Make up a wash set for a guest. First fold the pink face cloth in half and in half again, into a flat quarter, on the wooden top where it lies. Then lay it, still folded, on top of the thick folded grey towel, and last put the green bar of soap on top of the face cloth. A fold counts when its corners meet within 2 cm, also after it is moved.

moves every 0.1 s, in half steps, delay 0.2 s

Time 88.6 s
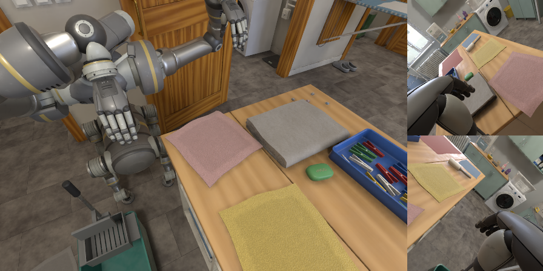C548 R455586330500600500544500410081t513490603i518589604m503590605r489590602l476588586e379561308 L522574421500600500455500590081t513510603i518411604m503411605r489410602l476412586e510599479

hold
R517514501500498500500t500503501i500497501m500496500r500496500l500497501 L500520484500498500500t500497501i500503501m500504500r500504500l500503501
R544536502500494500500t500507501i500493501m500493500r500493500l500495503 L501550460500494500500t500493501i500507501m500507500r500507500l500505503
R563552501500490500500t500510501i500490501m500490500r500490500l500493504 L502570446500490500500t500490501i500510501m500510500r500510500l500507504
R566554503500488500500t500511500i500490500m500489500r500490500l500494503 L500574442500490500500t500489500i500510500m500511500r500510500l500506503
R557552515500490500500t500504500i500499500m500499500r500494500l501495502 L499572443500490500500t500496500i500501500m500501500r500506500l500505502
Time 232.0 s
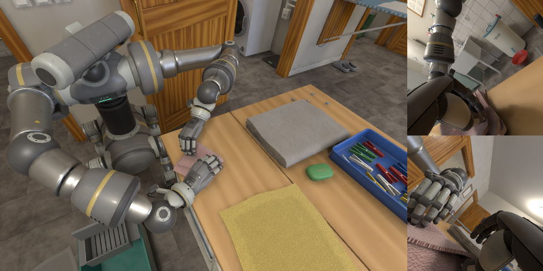C548 R504628326547567558543426552034t513516604i518562605m503563605r489563602l477565592e408590310 L488635347503594466562524575002t513468605i517454606m504454605r489453602l477451592e527600452

R498508499499500502500e494512495
R498510496496500502500t500505500i500495500m500495500r500495500l500495500e495510496
R498512496496500502500m500495500r500495500l500496500e495508496
R497512498498500503500t500504500i500495500m500495500r500495500l500495500e497508498 L500498500
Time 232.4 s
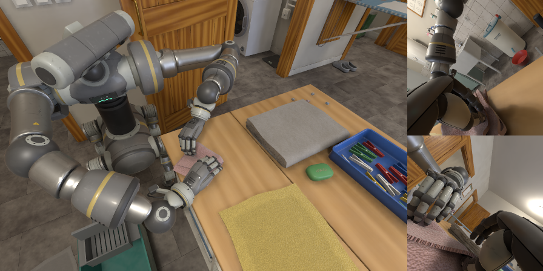C548 R504630326547568557543426552026t513520604i518559605m503558605r489559602l477562592e406592309 L488635347503594466562524575002t512468605i517454606m504454605r489453602l477451592e527600452

R497512498t500506500m500495500r500495500l500495500 L500486500496498502500
R497512498t500503500i500497500m500495500r500495500l500494500 L502472497492496507500
R497510498497500500500t500503500i500496500m500495500r500495500l500494500 L512460494489494511500
R498508499496500502500t500503500m500495500r500495500l500494500 L524458486486492512500
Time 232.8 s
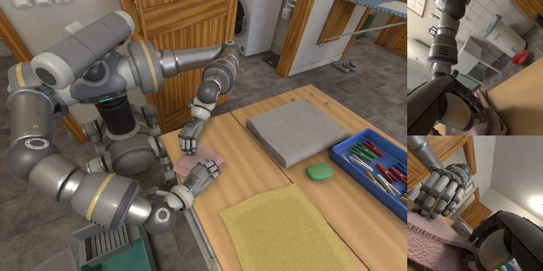C548 R503633325546569556545428553015t513525604i518554605m503552605r489552602l476556592e406593309 L488633347503594465561526575002t512468605i517454606m504454605r489453602l477451592e527600453

R500504500i500496500m500495500r500495500l500494500 L535468474488490509500t500499500
Rt500503500i500496500m500495500r500495500l501493500 L542484467492490507500
Rt500504500i500495500m500495500r500495500l501493499 L538500468496494505500
R500502500i500494500m500495500r500495500l501493499 L529514477500496503500
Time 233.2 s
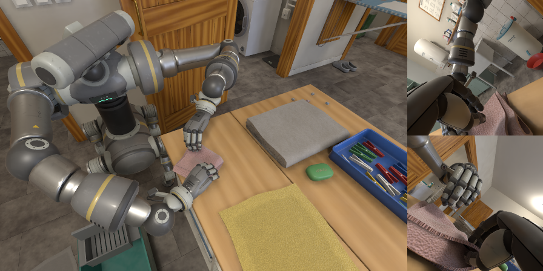C548 R503634325546571554545429554008t513528604i518551605m503546605r489546602l476548592e406593309 L494625343499590457554537576002t512468605i517454606m504454605r489453602l477451592e526600453

Rt500504500i500493500m500495500r500495500 L519524489503498502500
Rt500505500i500493499m500495500r500496500 L511528499507502501500
Rt500507500i500491498l500499500 L509526507511502499500
Rt501505499i499495499 L510522513517502498500
